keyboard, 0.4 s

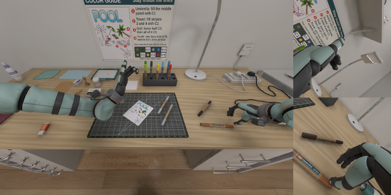R 386 369 250, -3 100 4, 7 -3 100, 31, tips 13 17 105, 20 61 106, 5 61 105. L -31 191 335, 89 -46 0, 7 14 -99, 0, tips 54 -80 67, 19 -57 83, 4 -58 87. Base. Head 0 23. Camera 431, 0 69 72, 100 0 0

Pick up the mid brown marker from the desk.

R> d6 f2 s7 k2 l1
